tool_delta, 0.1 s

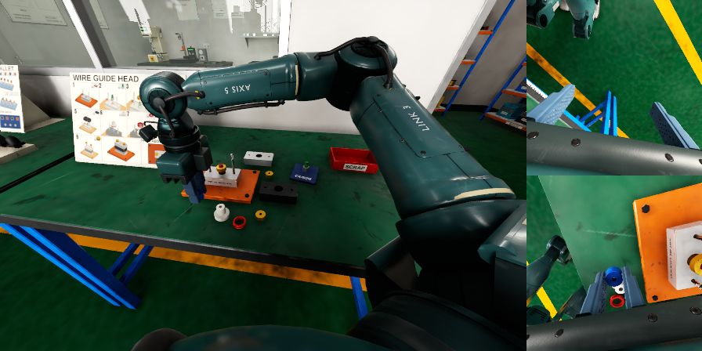R -149 274 296, 0 100 0, 15 -1 99, 23. L -452 105 -61, 0 100 0, -88 0 -47, 110. Base. Head -28 37. Camera 345, 0 60 80, 100 0 0

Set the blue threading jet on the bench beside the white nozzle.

R501488540501500500478 L500500500 B500500500
